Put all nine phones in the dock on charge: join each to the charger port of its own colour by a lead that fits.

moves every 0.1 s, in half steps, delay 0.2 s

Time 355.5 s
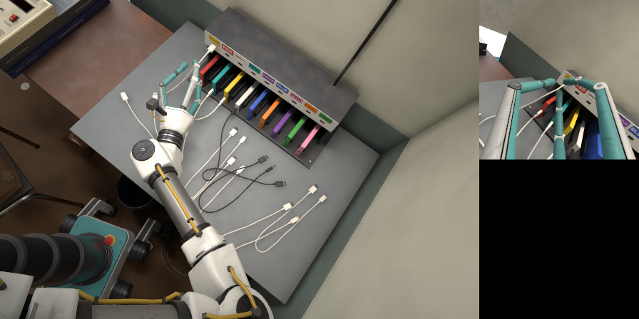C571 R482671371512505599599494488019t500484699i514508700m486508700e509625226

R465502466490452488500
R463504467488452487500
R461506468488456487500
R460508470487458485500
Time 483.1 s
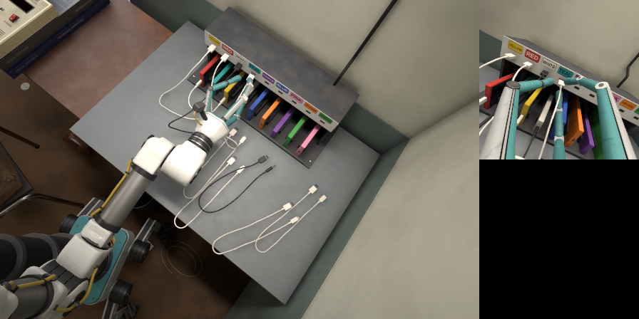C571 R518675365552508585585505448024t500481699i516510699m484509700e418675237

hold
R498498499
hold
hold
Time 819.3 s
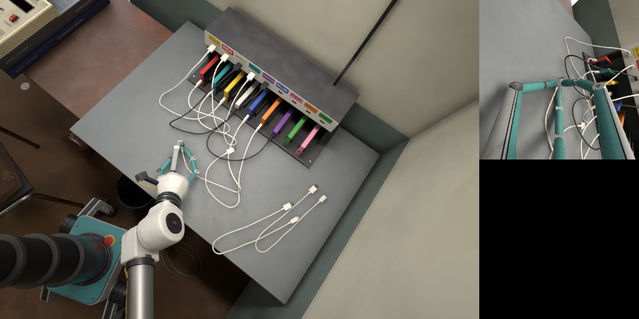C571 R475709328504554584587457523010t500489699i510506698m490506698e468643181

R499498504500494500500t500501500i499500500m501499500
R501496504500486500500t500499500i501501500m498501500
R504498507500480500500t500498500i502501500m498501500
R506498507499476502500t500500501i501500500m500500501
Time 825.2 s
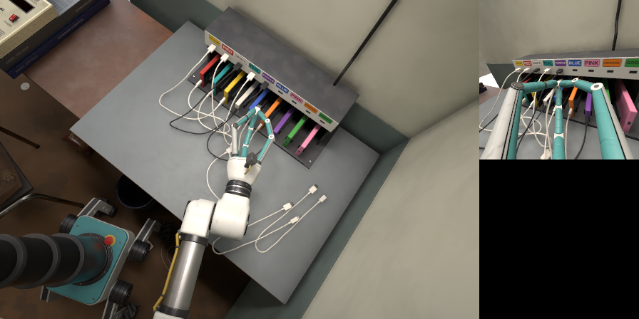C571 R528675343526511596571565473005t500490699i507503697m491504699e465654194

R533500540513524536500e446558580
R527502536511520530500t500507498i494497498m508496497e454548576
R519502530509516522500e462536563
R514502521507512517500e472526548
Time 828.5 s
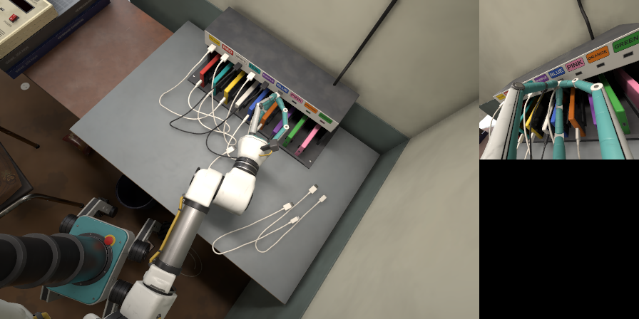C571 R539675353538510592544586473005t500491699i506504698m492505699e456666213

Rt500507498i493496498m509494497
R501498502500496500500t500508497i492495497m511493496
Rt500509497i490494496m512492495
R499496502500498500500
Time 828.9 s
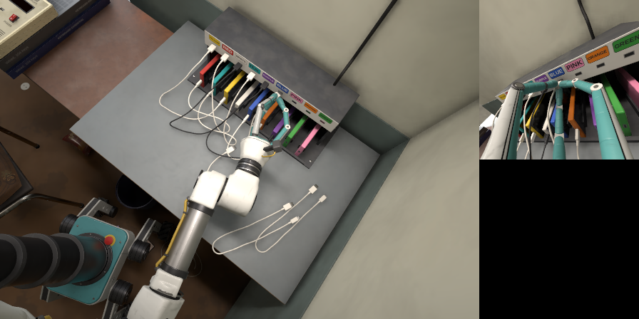C571 R539675353535509593544586475004t500491698i506504697m492505699e461664211

Rt500509497
hold
hold
hold
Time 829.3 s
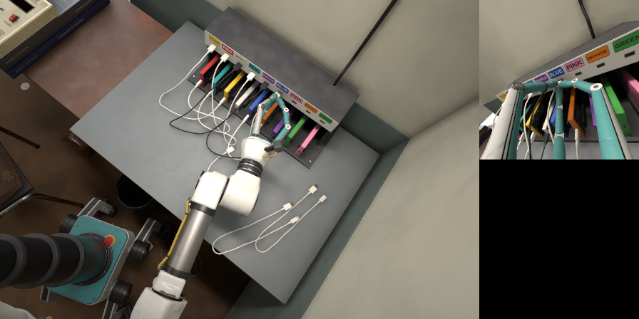C571 R540675353534509593544586475003t500491698i505503697m492505699e462663210

Ri490494496m513492494
R498496501t500510496i489493496m514491494
hold
R498494501500498500500
hold
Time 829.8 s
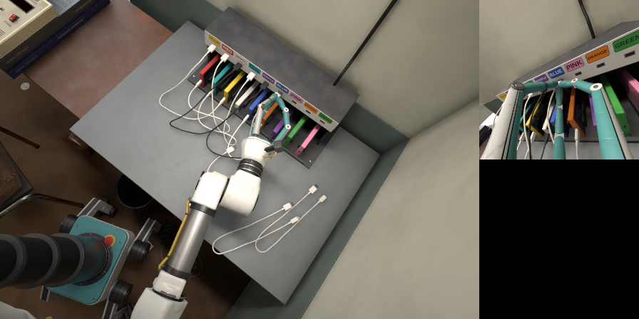C571 R540675353534509593544586475003t500491698i505503697m492505699e463663210

R501496502500496500500
R501496504
hold
hold
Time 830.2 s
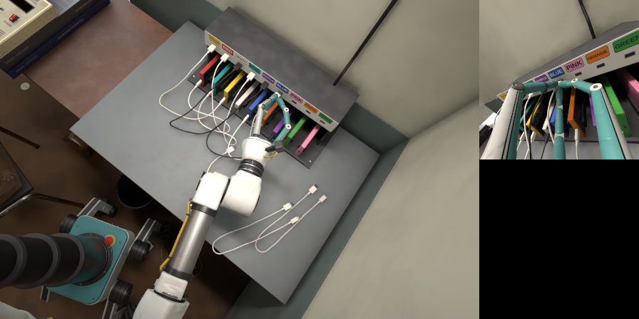C571 R540675353533509594544586476003t500491698i505503697m492505699e465661209

hold
hold
hold
hold
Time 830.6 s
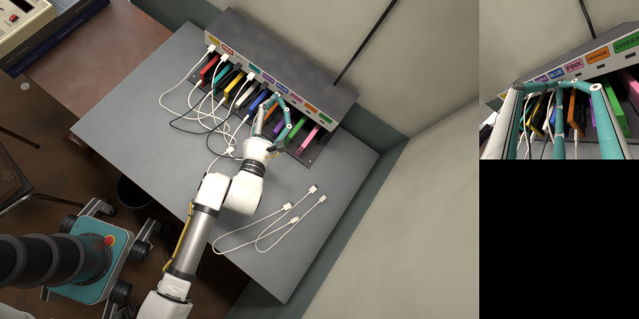C571 R540675353533509594544586476003t500491698i505503697m492505699e466661209

Rt500516494i483490492m521487490
R499498504t500519492i479487489m525485487
R500498506
Ri479487489
R500496508
hold
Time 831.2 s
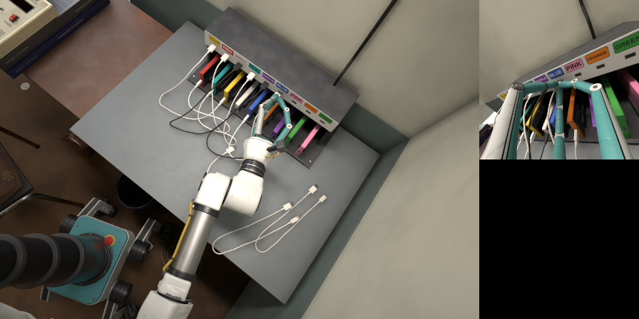C571 R540675353533509594544586476001t500493697i504503697m493506698e466661209

R501496510
hold
R501498510
R501498512
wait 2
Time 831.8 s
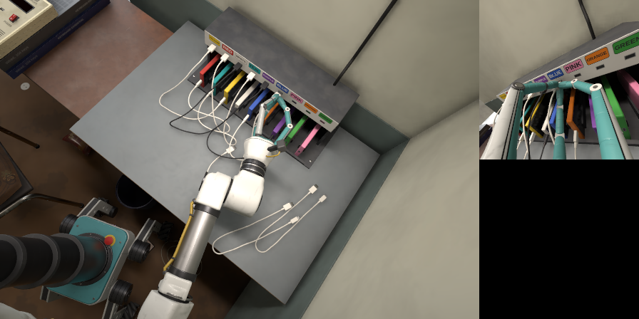C571 R541675353533509594544586476001t500493697i503503696m493506698e466661209

hold
hold
hold
hold
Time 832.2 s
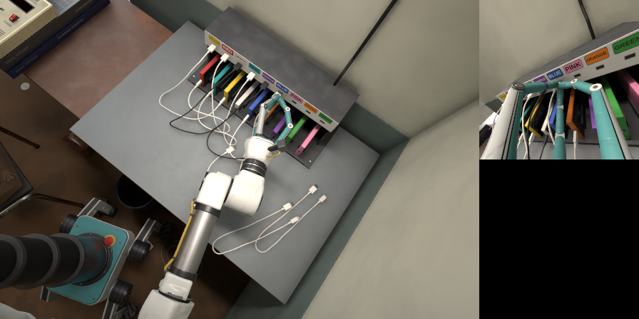C571 R541675354533509594544586476000t500493697i503503696m494507698e466661209

hold
hold
hold
hold
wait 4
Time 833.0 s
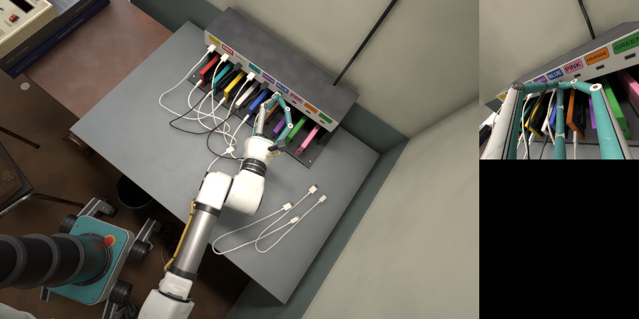C571 R541675354533509594544586476000t500493697i503503696m494507698e466661209

hold
hold
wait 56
R496496507
R495496504
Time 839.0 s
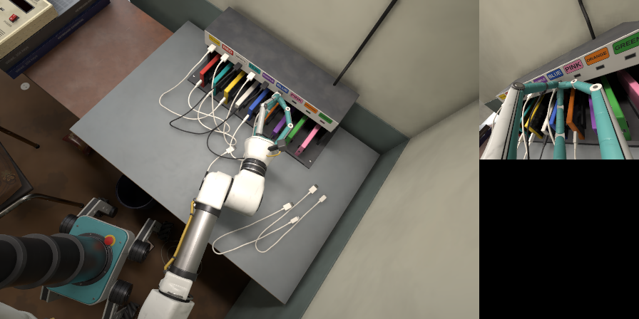C571 R541675354533509594544586476000t500493697i503503696m494507698e466661210

R494498502
R493498498502502501500
R491498498502506501500
R487498498502512501500
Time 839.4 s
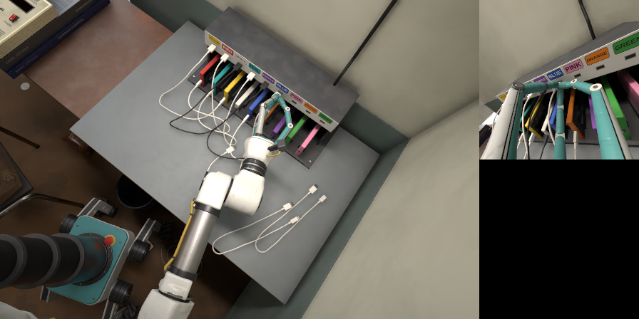C571 R541675354533509594544587476000t500493697i503503696m494507698e466661209

R485496500501516502500
R485496500501520504500
R488496501501516502500
hold
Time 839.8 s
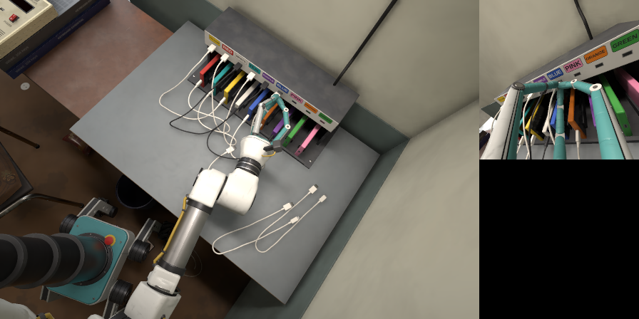C571 R540675353540509591541587474000t500493697i502502696m494507698e454668215

hold
hold
hold
Rt500511496i489492495m516487492
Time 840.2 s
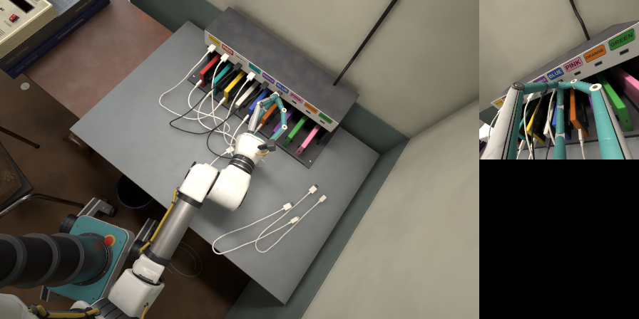C571 R540675353544509590540588472000t500493697i502502696m494507698e448670219

hold
hold
hold
Rt500512496
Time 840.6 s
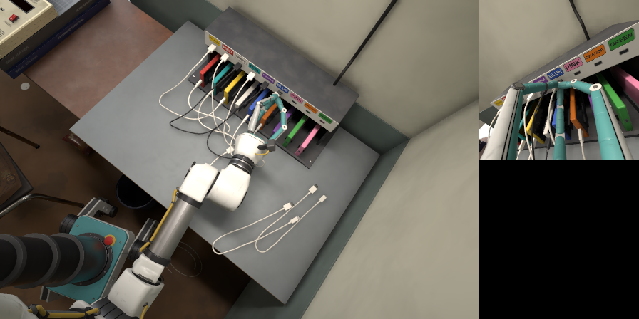C571 R539675353544509590539588472001t500493697i502502696m494507698e448670219

R499496498500502500500
hold
hold
R500496500
hold
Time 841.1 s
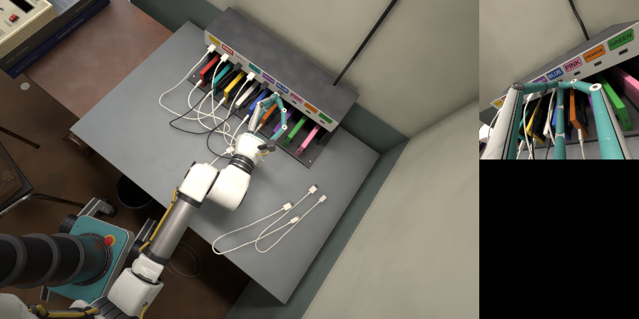C571 R540675353544509589539588472001t500492698i503502696m494507698e447671219

R501498502
hold
hold
Rt500514495i486491494m519486491
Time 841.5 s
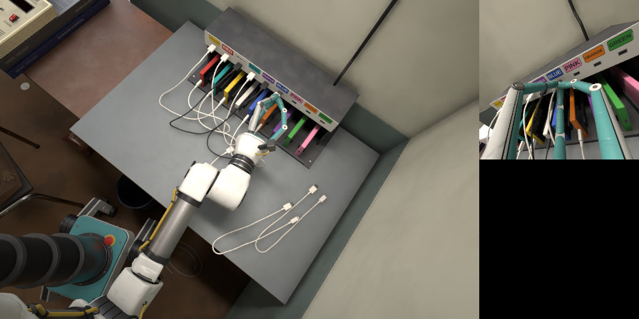C571 R540675353544509589539588472000t500492698i503502696m494507698e447671220

Rt500517493i483490492m521485489
Rt500519493i481489491m524483488
hold
hold
R496496501
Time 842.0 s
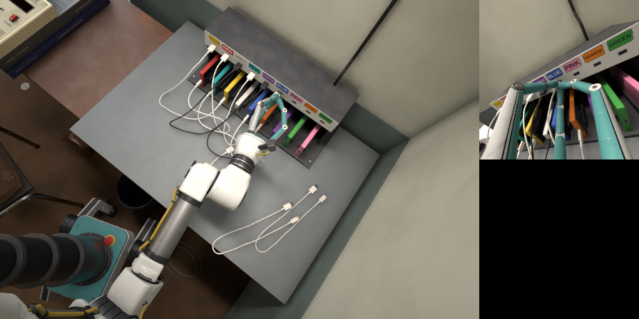C571 R540675353544509589539588472000t500493698i502502696m494507698e447671220

R496496499500502500500
hold
R498498499500504500500t500515494i484490493m520485490
Rt500512496i488493495m516487492
hold
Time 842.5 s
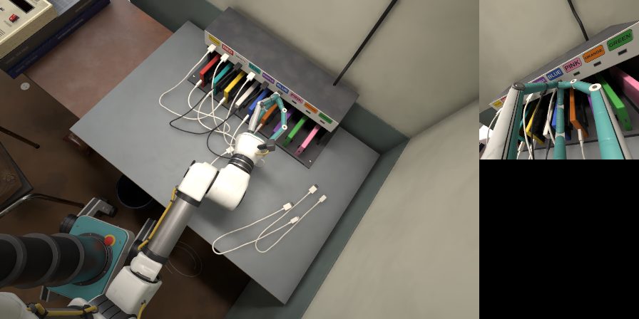C571 R540675353545509589539588471000t500493698i502502696m494507699e446671220

hold
R500496500
R501496502
hold
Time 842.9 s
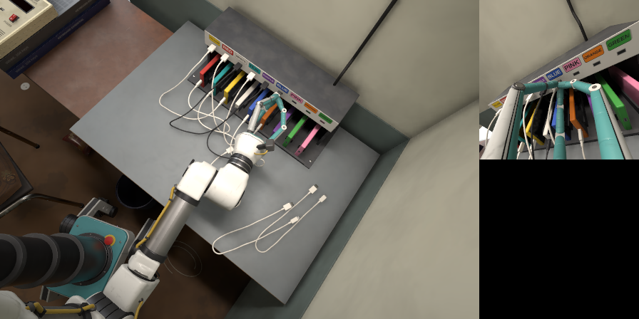C571 R540675353546509588539588471000t500492698i502502696m494507699e445671221

Rt500515494i485491493m519486490
R501498502t500517493i483490491m522484488
Rt500519492i480488490m524483487
hold
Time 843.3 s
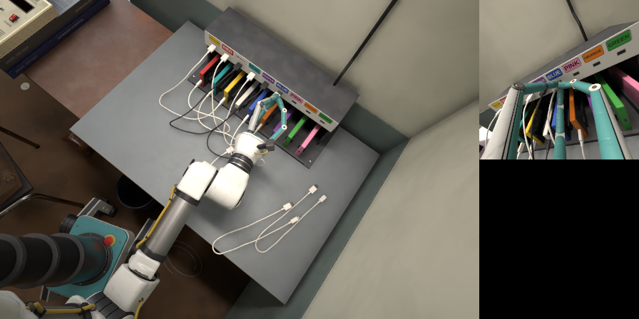C571 R540675353546509588538588471000t500493698i502502696m494507698e445671221

hold
R502496499500494500500t500523490i476486487m528480484
R504496499498488501500t500524490i475485486m530479483
R506496498498484501500
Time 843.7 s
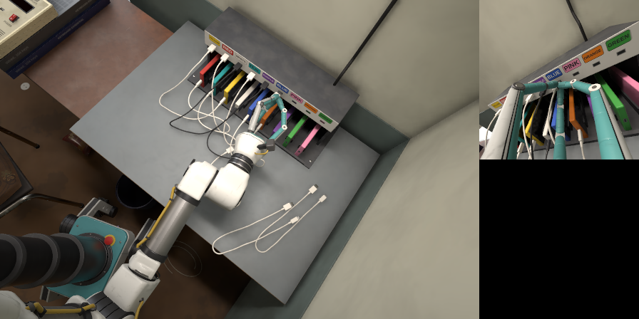C571 R540675353546509589539588471000t500493698i502502696m495507698e446671221

R506496498500480500500
R506498498500482500500i475485486
R506498498500484500500
hold
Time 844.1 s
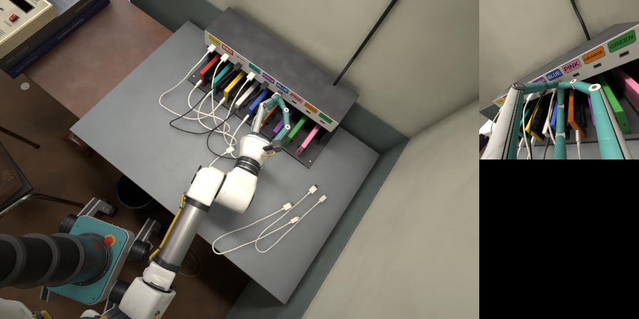C571 R541675353537509592541588475000t500493697i502502696m495507698e459665212

hold
hold
R499498502500498500500
hold
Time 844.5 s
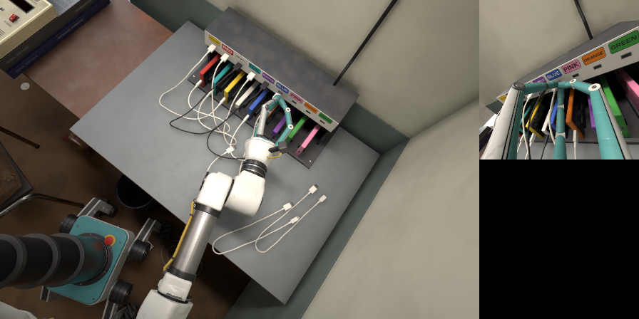C571 R541675353533510594542588476000t500493698i502501696m495507698e466661209

hold
hold
hold
R494498502504504505500
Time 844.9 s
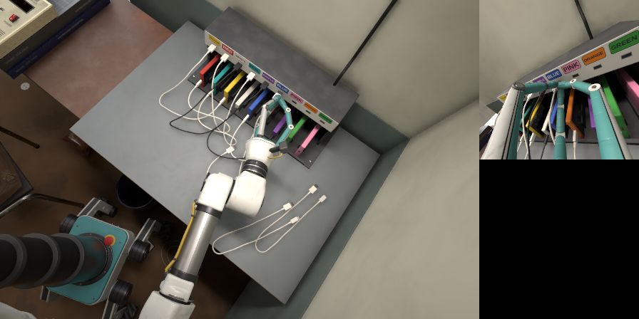C571 R541675353533510594542588477000t500493698i502501696m495507698e467660208

R494500502509506508500
R492500502512508511500
R494500502512508513500
hold
R497498503
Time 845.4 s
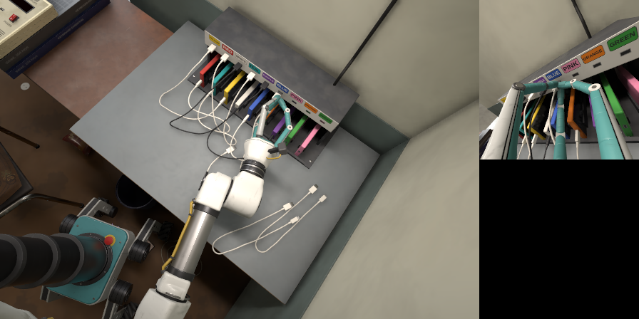C571 R541675353535508594539590479000t500493698i502501696m496507698e463662210

hold
hold
hold
hold
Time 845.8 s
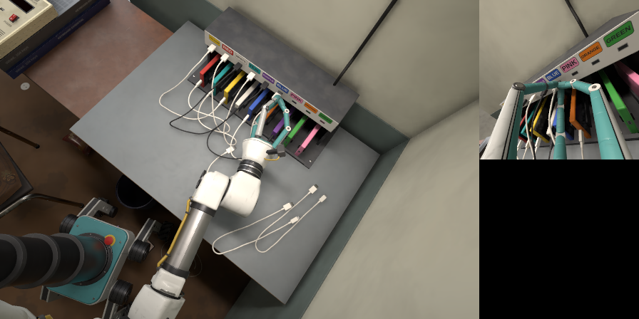C571 R541675353536506593534592481000t500493697i502501696m496507698e461664211

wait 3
R499498504501502502500t500525488i473484484m531478481
R500498506
R500498508
hold
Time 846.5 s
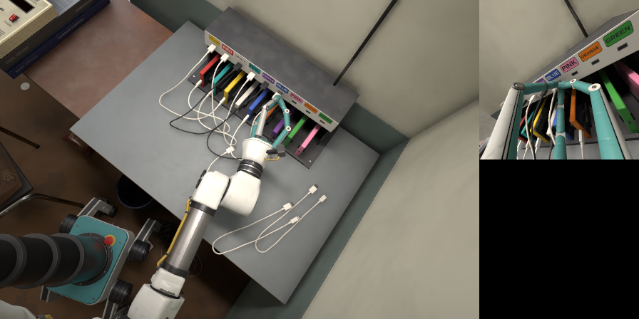C571 R541675353537506593533592481000t500494697i502501696m496508698e460665212

R502498506t500523490
R501498504m525476483
Rt500498503i504503505m495493503
hold
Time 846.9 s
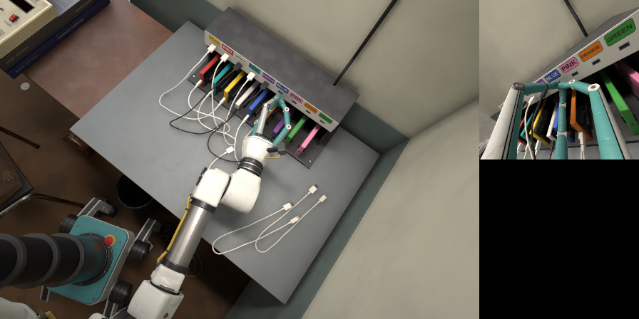C571 R542676354537506593533592481000t500495697i500499695m502509697e460665213

Rt500501502i503502504m497492502
Rt500506499
Rt500507499
Rt500507498i496498499m509493496
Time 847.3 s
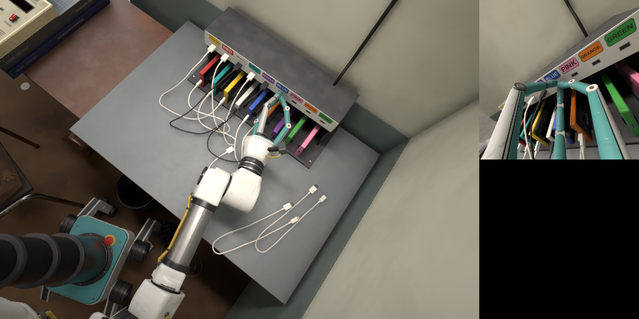C571 R542676355537506593533592481000t500491701i502500699m494505701e460665214

Rt500506497i495497498
R494496493t500506497m510494496
R490496488
R481496477m509495496
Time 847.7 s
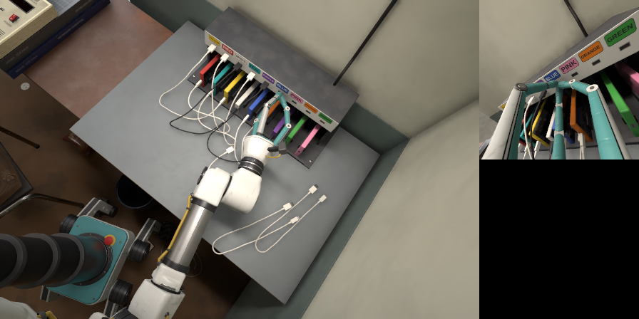C571 R542676354537506593533592481000t500492700i502501699m494503701e460665213

R473496466i496497499
R470494463493496492500t500504498i498498499m506496496
R471488465484490482500t500499499i504502500m500500498
R474484468476486474500t500494500i510505501m494503499
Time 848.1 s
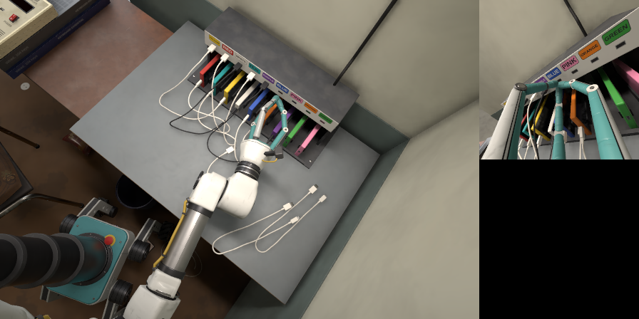C571 R539676350537506593534592480000t500492700i502501699m494503701e457665209

R474484470472484469500t500494500i511505501m494503499
R474486470470482467500m495503500
R475486472469482465500i502502500
R475488472469482465500i500501500
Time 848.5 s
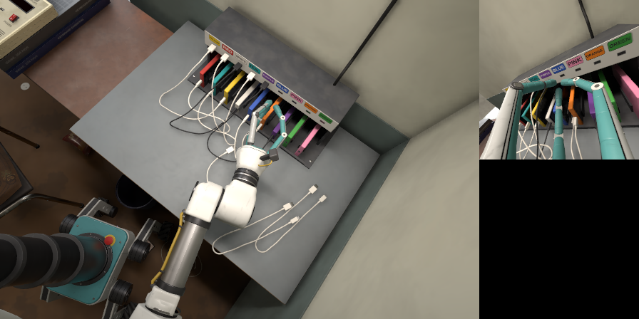C571 R535674345531515594549582471015t500486700i513506699m488506699e462659200

R476490474469482465500
R474492474469482465500t500501500
R474494476469482465500i499500500m501500500
R474496476469482465500e554440463
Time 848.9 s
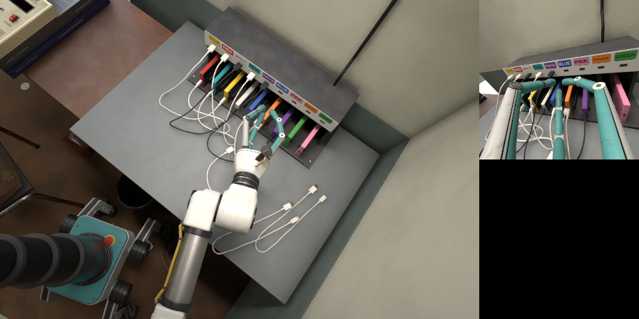C571 R531674341526526593566565463015t500486700i513507699m488507699e468652193

R475498478469482465500e553438468
R475500478469482465500e552440472
R475502480470482467500e548444480
R476504482470482467500
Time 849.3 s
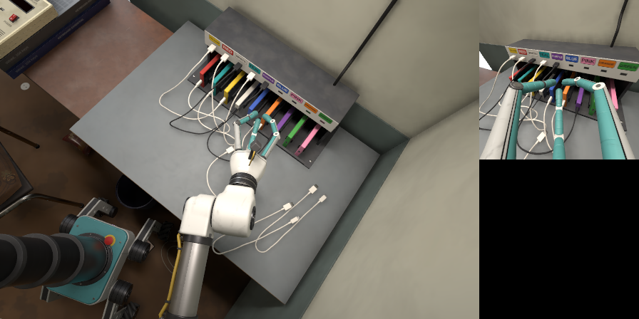C571 R527674338523536590579547461014t500487700i512507699m488507699e473646189

R478506483469482465500
R479508485469482465500
R481510487469482465500
R482512489467482466500
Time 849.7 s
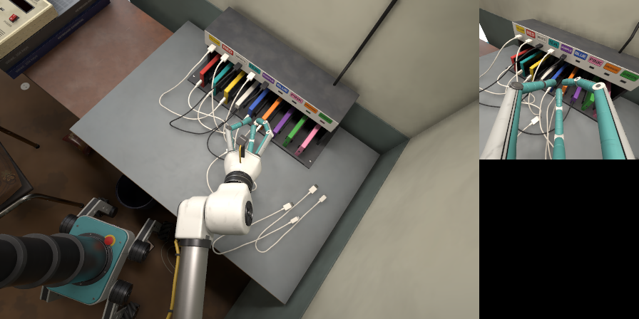C571 R524676335522547585589525463014t500487700i512507699m488507699e480638186

R481516491467482466500
R483520492467482466500
R484520494469482465500
R484522496470482467500e547460526
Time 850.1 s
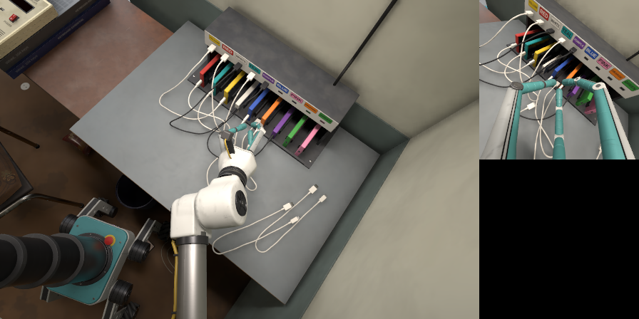C571 R521680332524559577596499471014t500487700i512507699m488507699e488631187

R485524500470482467500e549460531
R490522501472484469500
R492522502475486472500
R494516502479488479500
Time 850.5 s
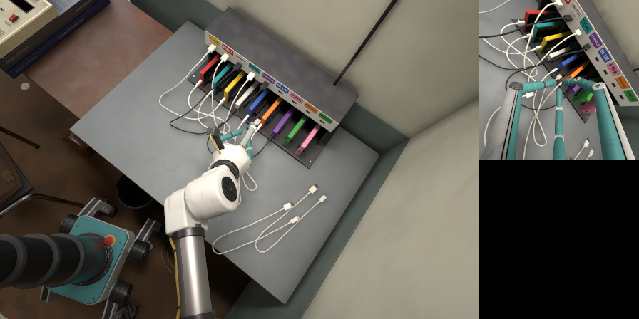C571 R519684332528566570596480480014t500487700i512507699m488507699e493627190

R494512502485492484500
R496508501488494489500
hold
R496502499497498497500
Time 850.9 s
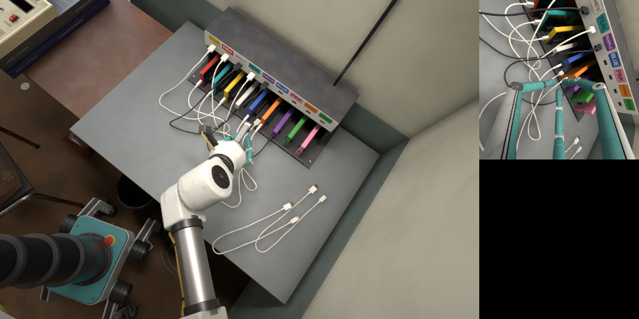C571 R519687331532570564594466490014t500487700i512507699m488507699e499624196

hold
hold
hold
hold
hold
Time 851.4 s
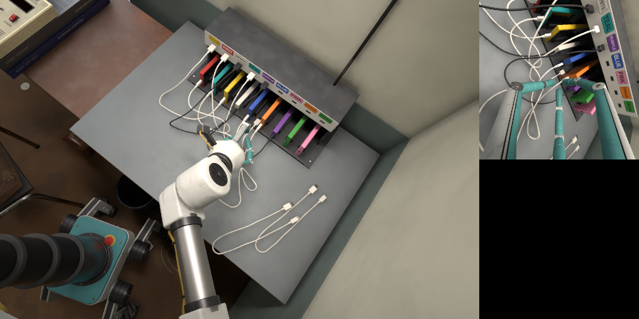C571 R519688331533570563593465491014t500487700i512507699m488507699e499624196

hold
R499506502
R498516507501504498500
R498526513501506498500
R496532516503508497500
R499536517503508497500e473550516
R499540517503508497500e472550517
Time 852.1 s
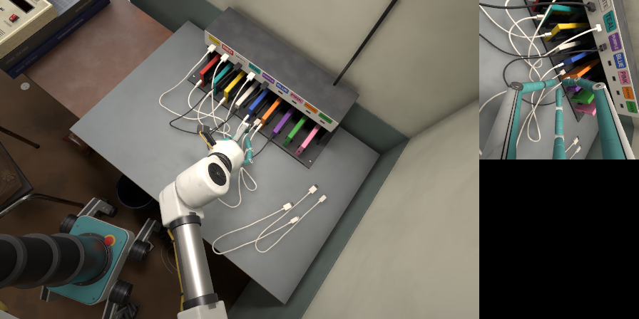C571 R519690332534570563593464490014t500487700i512507699m488507699e497627197

R501542518504508499500e472548519
R502542520504508499500e470548519
R502540520504506499500
R503538518503506497500
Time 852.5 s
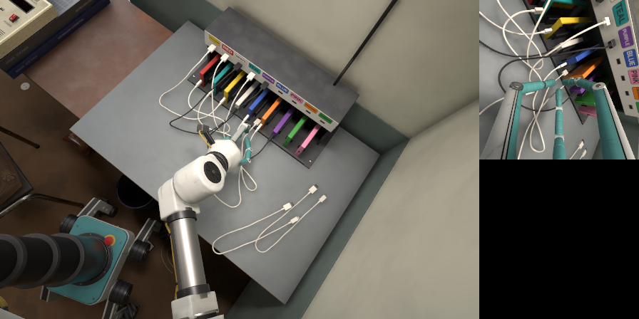C571 R520698335538568562592463484014t500487700i512507699m488507699e492638201

R503534512
R502526508
R501518504
R499512502
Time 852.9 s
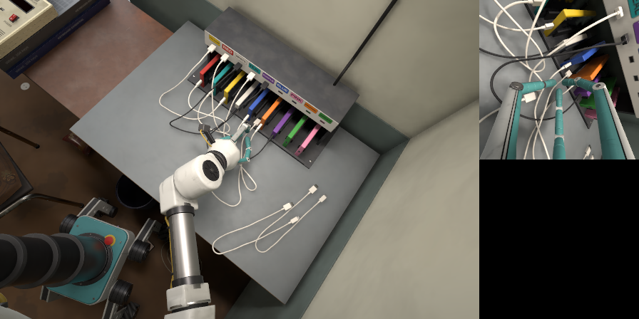C571 R521704338541567562591463481014t500487700i512507699m489507699e487644204

hold
hold
hold
hold
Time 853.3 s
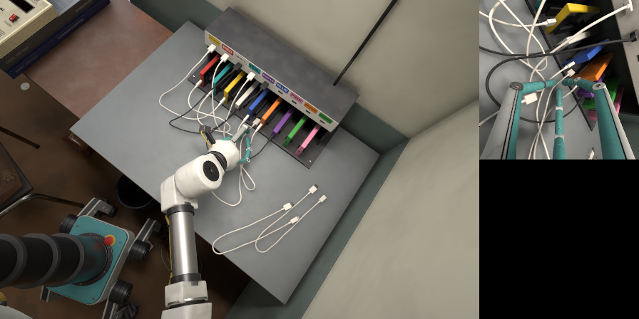C571 R521706339541567562591462481014t500487699i512507699m489507699e486645204

hold
hold
hold
hold
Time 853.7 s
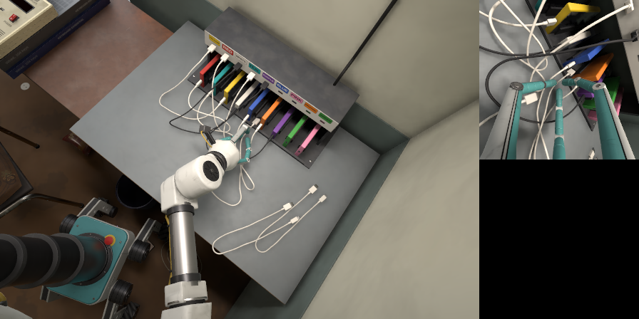C571 R521706339541567562591462481014t500487699i512507699m489507699e486645204

R499500498
hold
Rt500499500
R498498501
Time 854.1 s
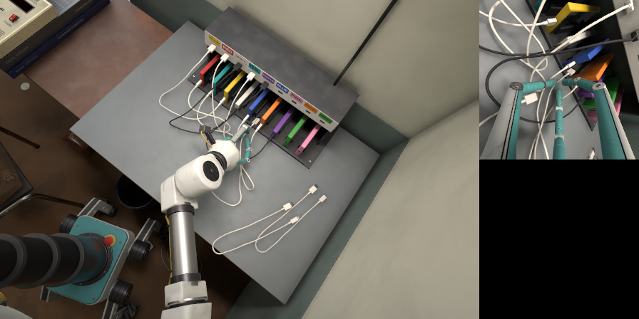C571 R522706339541567562591462481014t500487699i512507699m489507699e486645204

hold
hold
hold
hold
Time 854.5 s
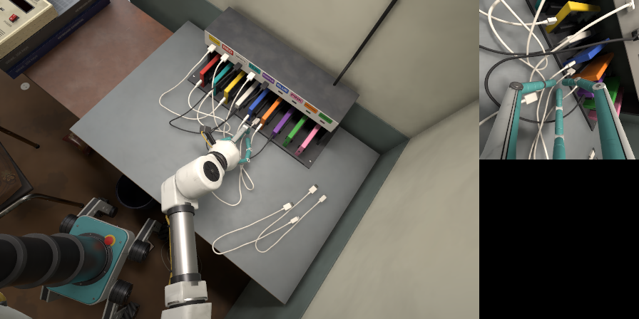C571 R522706339541567562591462481014t500486699i512507699m489507699e486645204

hold
hold
hold
hold
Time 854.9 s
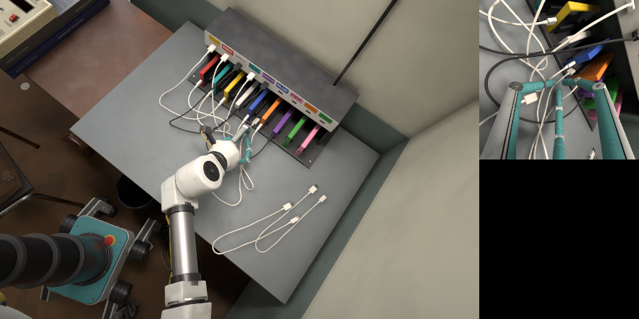C571 R522706339541567562591462481014t500486699i512507699m489507699e486645204

hold
hold
R494498500
R490500503501500502500t500501500
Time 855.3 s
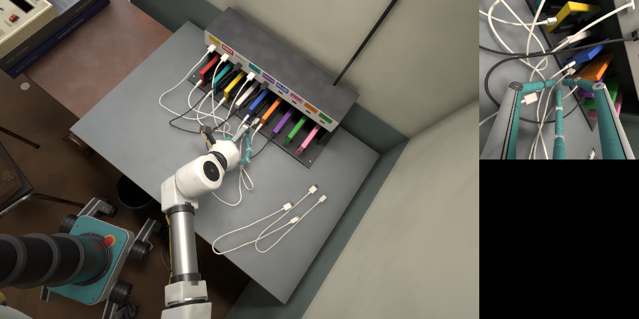C571 R522706339541567562591462481014t500486699i512507699m489507699e486645204

R490502503
R492506502
R496506499
R498506499t500499501
